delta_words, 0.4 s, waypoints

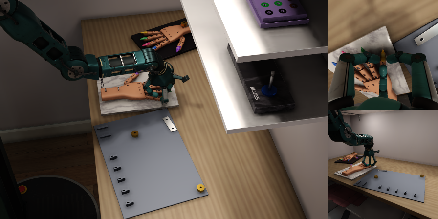R -7 1360 1379, -2 100 -1, -69 -2 -72, 18, tips 0 -18 136, 15 9 137, -15 9 136. Base. Camera 1389, 0 72 70, 100 0 0

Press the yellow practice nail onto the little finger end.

R right 2 up 6 tipaway 0 close 1t500500500i499500500m500500500 B500500500
